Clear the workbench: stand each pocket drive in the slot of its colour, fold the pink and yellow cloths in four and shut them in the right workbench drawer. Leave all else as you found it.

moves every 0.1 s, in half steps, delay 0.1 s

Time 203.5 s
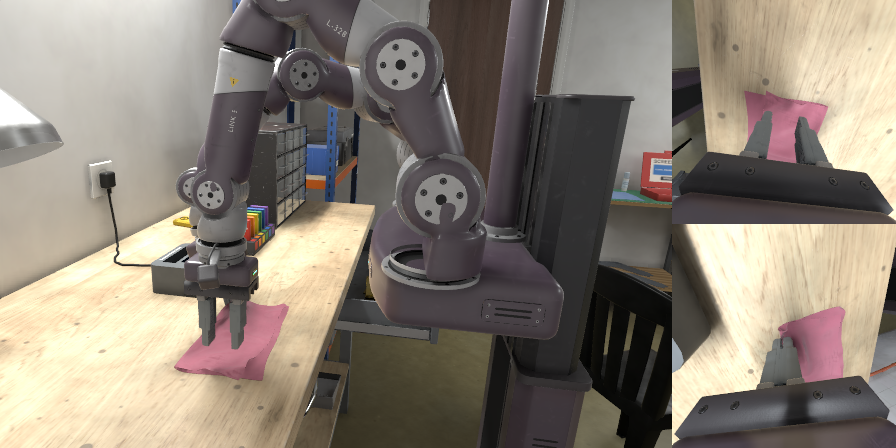C516 R453601454527596495595473486002e482495471 L460595406500600500401500514034e484472403

L506546503
L504530501500500500500
L504518501
L506510500
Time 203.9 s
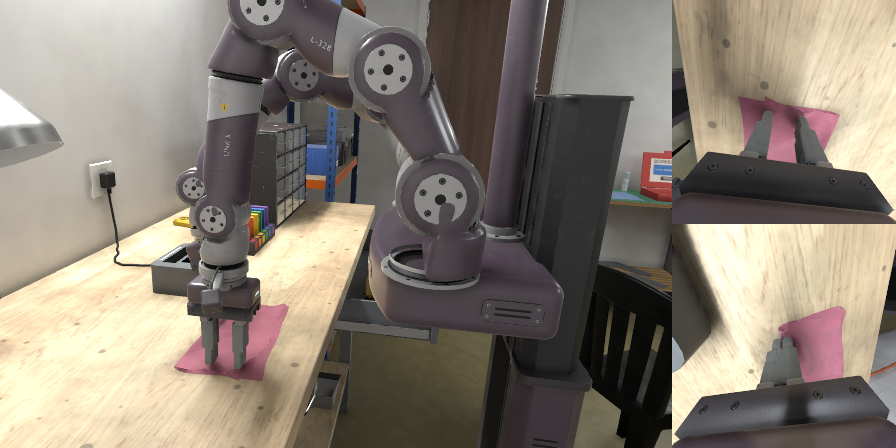C516 R453601454527596495595473486002e482495471 L461604407500600500401500514034e478479404

L503504500
hold
hold
L501502501500500500490
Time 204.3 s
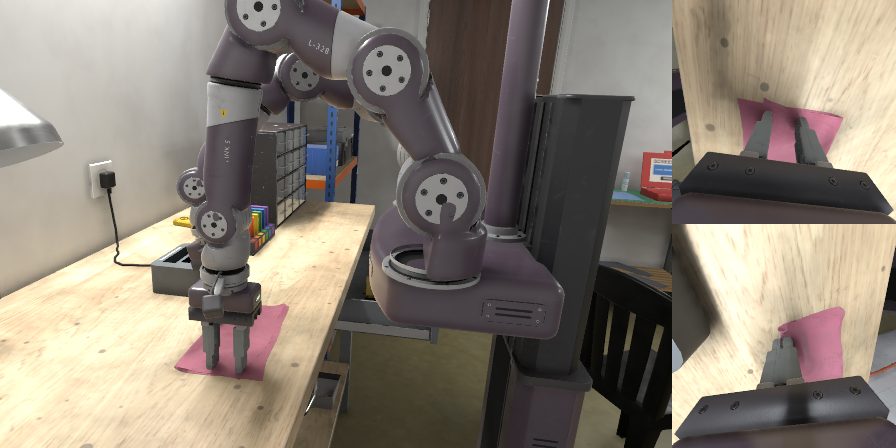C516 R453601455527596495595473486002e482495471 L461605407500600500401500514034e477480404

L501502501500500500490
L501502501500500500490
L503502500500500500490
L503502500500500500490
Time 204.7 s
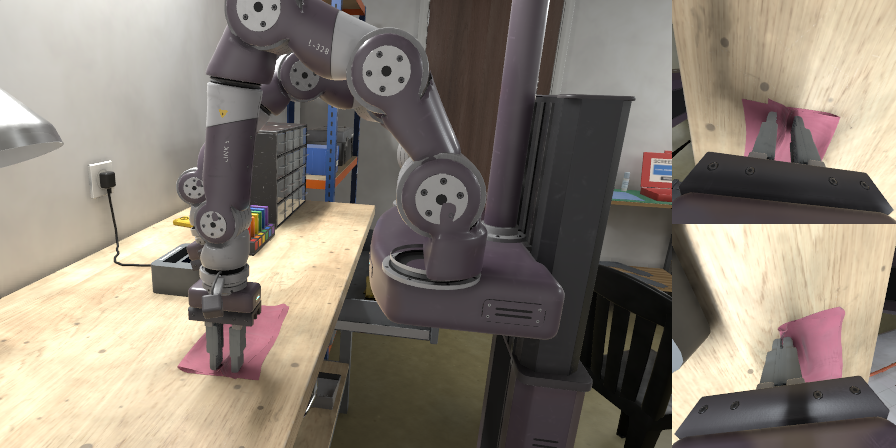C516 R453601454527596495595473486002e482495471 L461605407501600500401501514015e477480404

L501502501500500500493
L501502501501500501494
hold
L503502500500500500495
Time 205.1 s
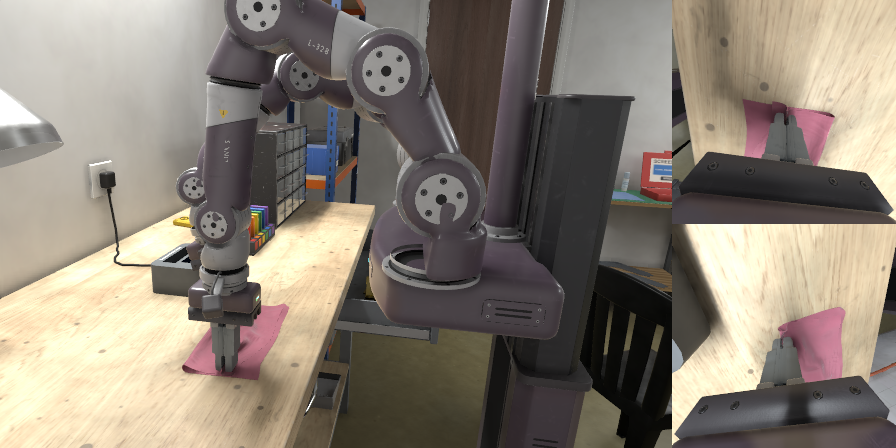C516 R453601454527596495595473486002e482495471 L461605407500600500401500514004e477480404

hold
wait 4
L503500500
L506494500
L511490500
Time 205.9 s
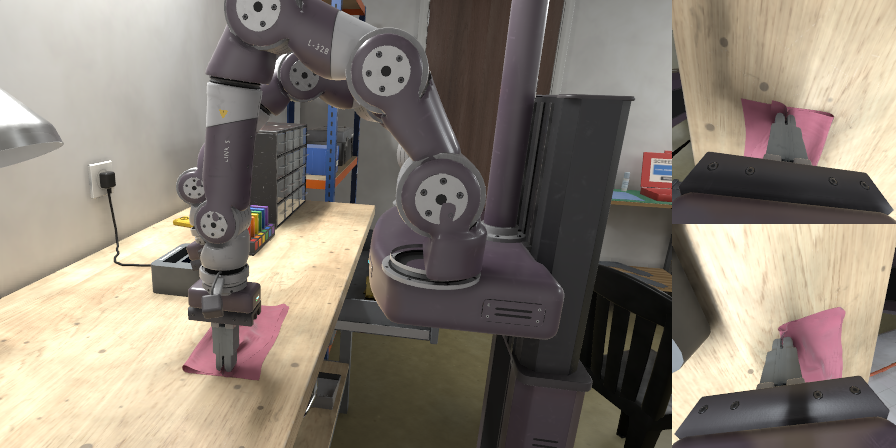C516 R453601455527596495595473486002e482495471 L461605407500600500401500514002e477480404

L517488499
L520492499
L520498499
L514500499
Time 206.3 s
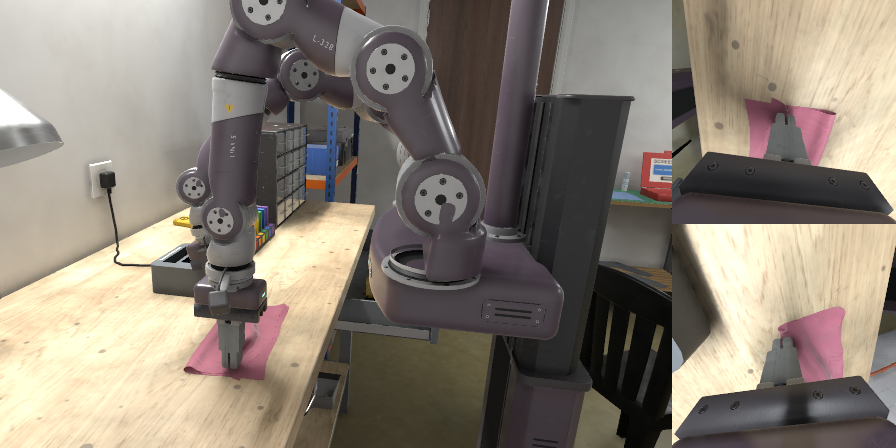C516 R453601454527596495595473486002e482495471 L464604406500600500401500514002e479478404

hold
hold
hold
hold
L510500501
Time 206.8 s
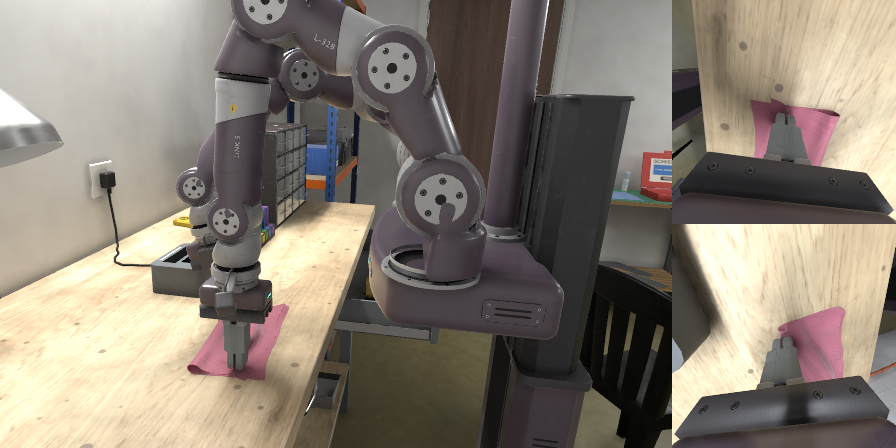C516 R453601454527596495595473486002e482495471 L465604406501600500401501514002e479478404

L516502501
L514506502
L510508501
hold
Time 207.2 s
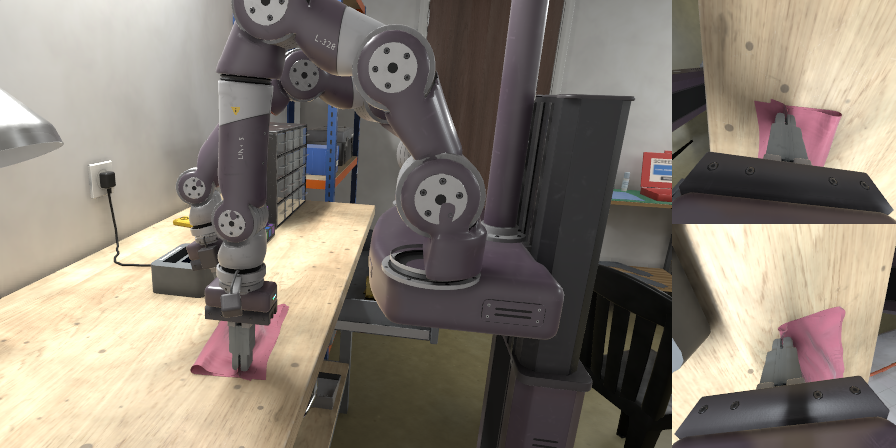C516 R453601454527596495595473486002e482495471 L468605406501600500401501514002e479478405

hold
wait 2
R501500501500500500520 L503500500500500500530
hold
hold
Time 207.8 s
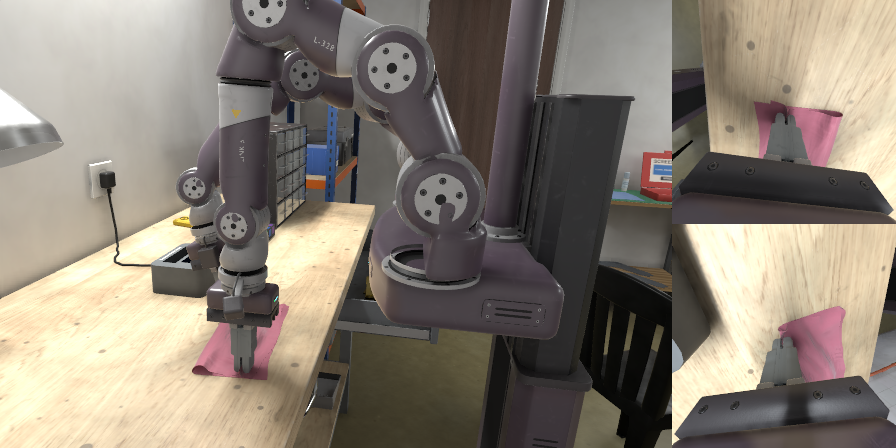C516 R453601455527596495595473486007e482495471 L468605406500600500401500514004e479479405

R503498500
R503494500 L501498501
R497480500 L504480501
R492466503 L504458498500498500500
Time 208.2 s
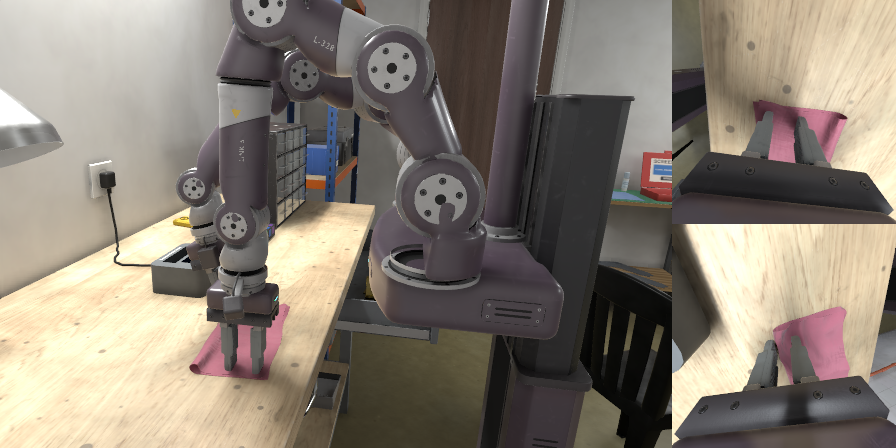C516 R453601454527596495595472486022e482495471 L468605406501600500401501514032e479479405

R492458503 L503432491500486500500
R494458500501504501500 L502418480499470499500
R504460493506522503500 L503422462497452497500
R514462485510540504500 L504436443497440497500
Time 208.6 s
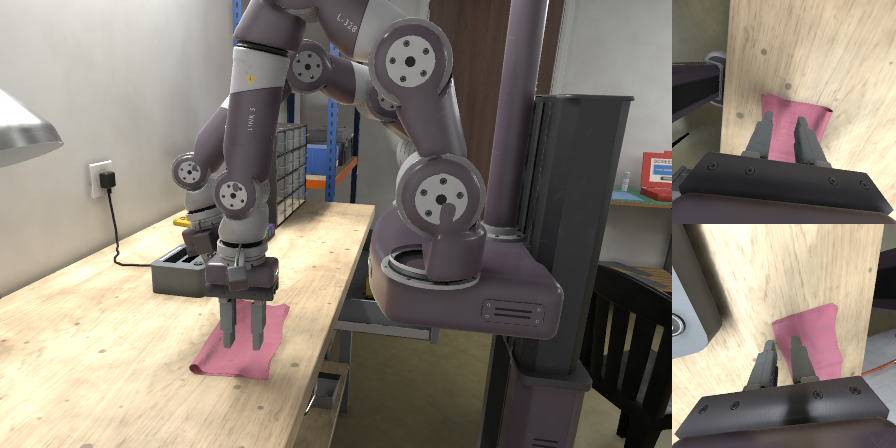C516 R451593455527596495595473485022e484491472 L468592404501600500400501503032e489468402

R518470478513550504500 L505450433497434497500
R520476472514554505500 L509458429497434497500
R523480469513556507500 L512466429497434497500
R523480467514556508500 L516470430496432496500
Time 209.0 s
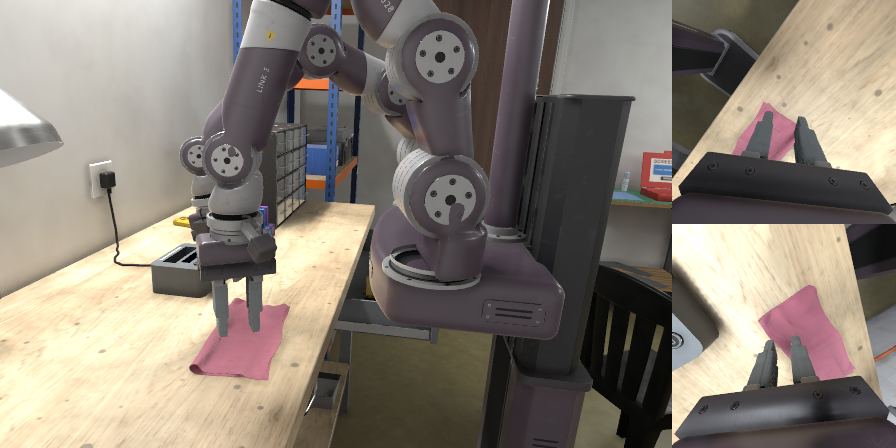C516 R454587450522597496585479452022e489484470 L469581391503600499409502458032e499461394

R521480465514556508500 L520476434496432496500
R517478464513556509500e519470477 L522482436496434496500e512496487
R514478464510556510500 L525486438496434496500e515496475
R513478463509556511500e511488488 L529490439497432497500e512496476
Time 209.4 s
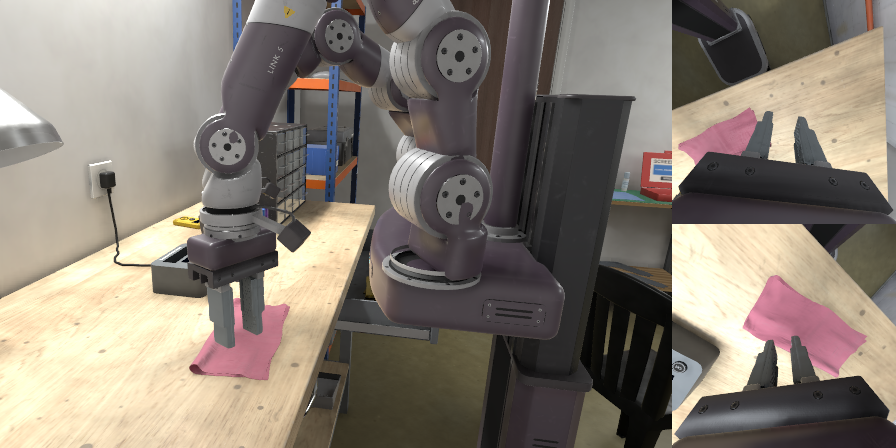C516 R458582442514599498558490419022e495478465 L472576377506600499440503420032e505459388

R510476463509556511500e526486483 L532494445497432497500e508500486
R509474464508556512500e515494490 L532496451494434497500e509500478
R506478470503554511500e521488486 L531500458494436497500e504498490
R503484476502550510500 L528504466497440497500
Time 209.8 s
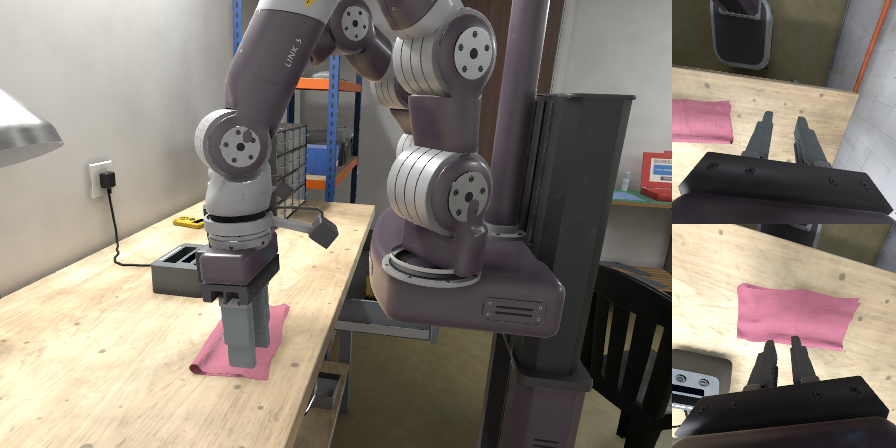C516 R460578434506600501521499402022e501475461 L478575365507600501485502401032e507459383

R501492484500542508500 L520504478499452499500
R500498492499530504500 L512504490499466499500
R501500499499516501500 L507502498499482499500
hold
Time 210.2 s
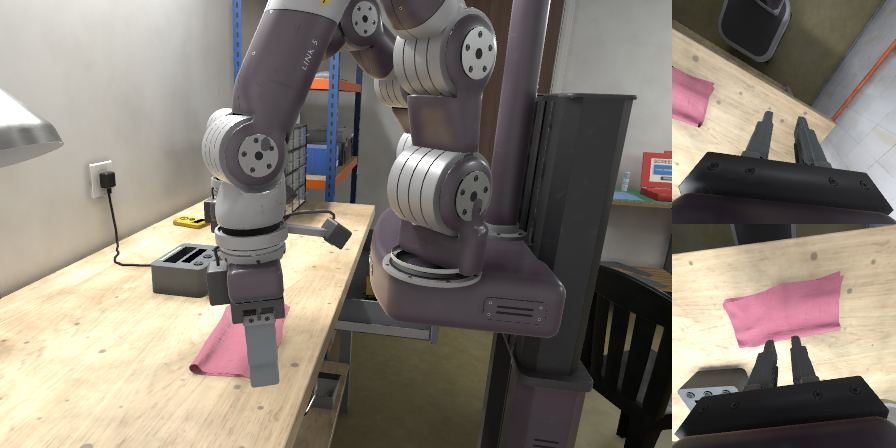C516 R460576430500600500490500401022e503473459 L482576360508600502521501402032e508459379

L501498501
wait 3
L503498503
R503498503
hold
L503498503
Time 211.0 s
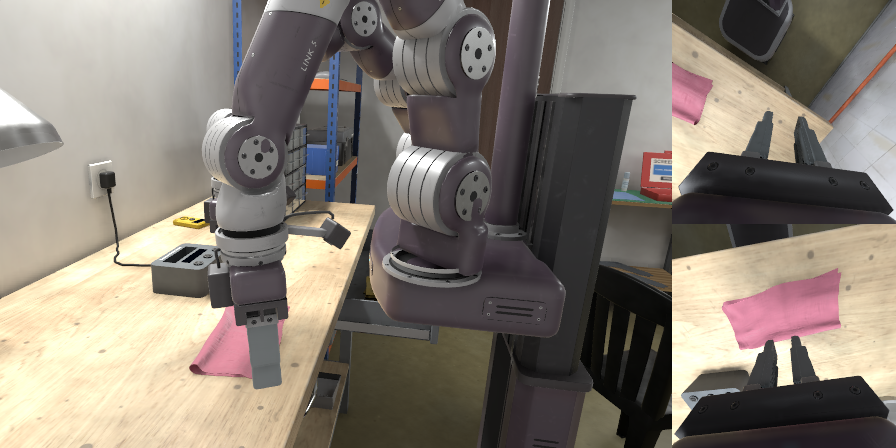C516 R460576430500600500488500401022e503473460 L482576360509600502523500403032e508459379

hold
hold
R506542500500492500524
R507584498500484500500
R504598498499488501500
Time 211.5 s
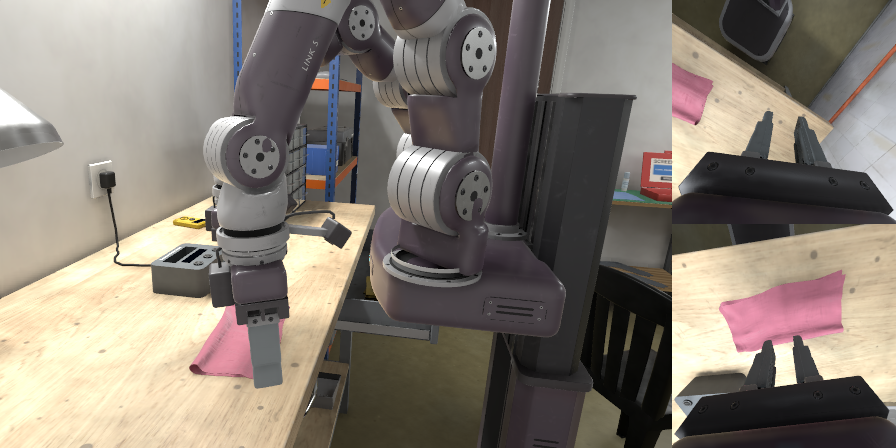C516 R461582430501600500491500400042e502475459 L483576360509600502523500403032e508459379

R503590500
R503570503
R503550503
R501534501
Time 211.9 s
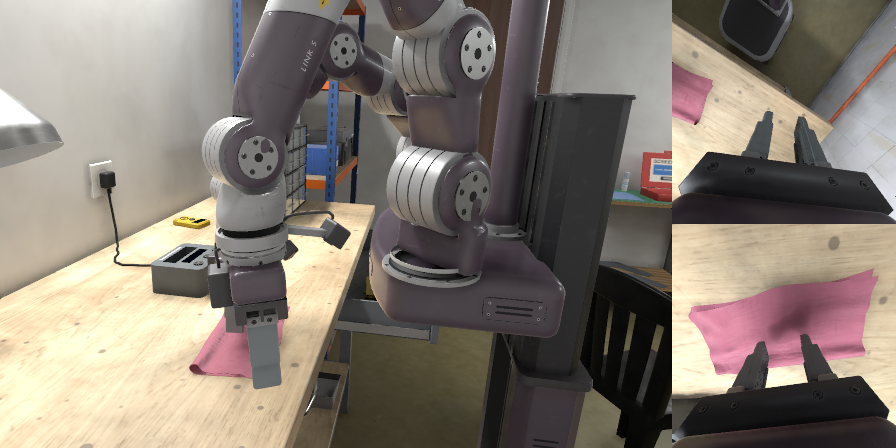C516 R460599429500600500495500400046e495486454 L482576360509600502523500403032e508459379

R501522501
R501516501
R501512501
R503514503
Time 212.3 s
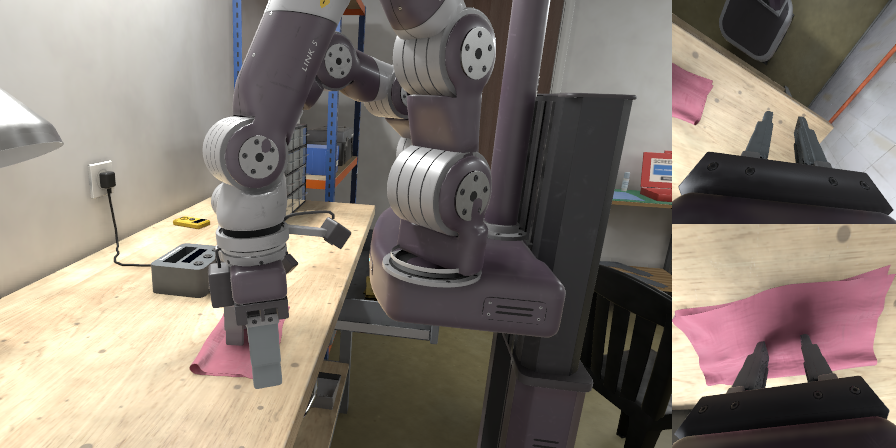C516 R460604429500600500495500400046e493490453 L482576360509600502523500403032e508459379

R503518503
R503520503
R503524503
R503526503
R503528503
